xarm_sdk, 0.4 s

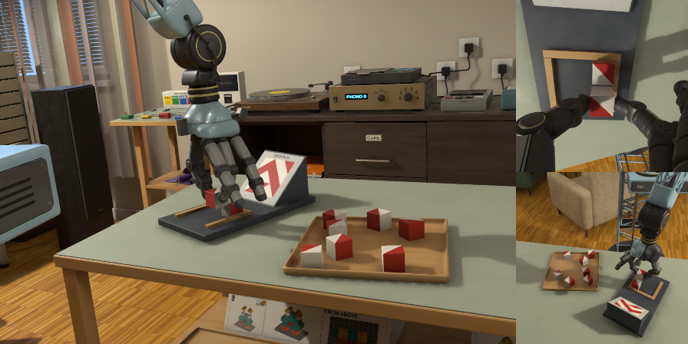R 670 -80 80, -2 -2 -100, -51 -86 3, 28, tips 0 -27 176, 30 102 173, 0 24 178, -30 111 168. Camera -309 -526 380, 91 33 -25, 32 -94 -9
arm.set_servo_cartesian([669.6, -79.5, 80.1, 178.4, 0.3, -30.4])
arm.set_gripper_position(154)
arm.move_thumb(0.0, -26.7, 175.8)
arm.move_index(30.3, 102.1, 173.1)
arm.move_middle(0.0, 24.3, 177.9)
arm.move_ring(-30.3, 110.7, 168.5)

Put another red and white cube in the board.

arm.set_servo_cartesian([669.4, -80.1, 56.1, 178.4, 0.2, -30.4])
arm.set_gripper_position(72)
arm.move_thumb(0.0, -20.9, 173.9)
arm.move_index(30.3, 101.8, 173.3)
arm.move_middle(0.0, 15.9, 175.2)
arm.move_ring(-30.3, 111.8, 167.4)
